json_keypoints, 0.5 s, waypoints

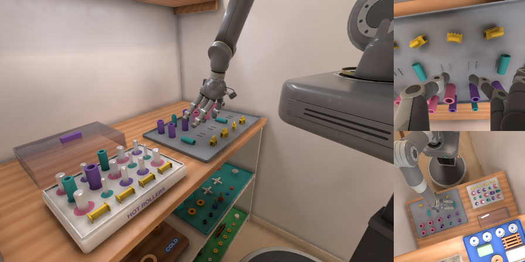R 572 59 86, 21 5 -98, -24 97 0, 44, tips 0 -35 175, 30 123 158, 0 32 178, -30 125 157. Base. Camera -97 494 392, 79 -44 -43, -49 -87 -2
{"arm": {"points": [547.3, 52.7, 203.4, 579.9, 28.0, 86.2, 564.4, 89.8, 86.2], "thumb": [0.0, -34.7, 175.4], "index": [30.3, 123.3, 158.3], "middle": [0.0, 32.4, 178.0], "ring": [-30.3, 124.8, 156.9]}, "base": [0.0, 0.0, 0.000]}

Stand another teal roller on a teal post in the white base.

{"arm": {"points": [560.8, -91.0, 164.4, 628.0, -97.3, 60.1, 602.6, -38.3, 60.0], "thumb": [0.0, -34.8, 175.4], "index": [30.3, 125.3, 156.9], "middle": [0.0, 32.6, 178.0], "ring": [-30.3, 123.9, 157.6]}, "base": [0.2, 0.0, 0.000]}
